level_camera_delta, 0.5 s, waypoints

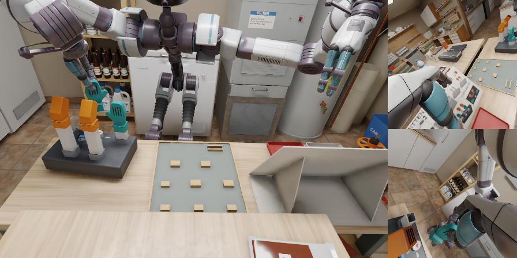R -325 350 702, 22 96 14, -40 -4 91, 11, tips 22 41 153, 34 72 155, 9 72 155. L 404 254 622, 0 100 -1, 52 1 85, 119, tips 22 14 152, 30 -130 154, 6 -130 154. Base. Camera 608, 3 59 81, 100 -5 0

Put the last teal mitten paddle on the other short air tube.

R409501472500556500489t502519494i498492497m499491496 L500500500500500500500 B500500500
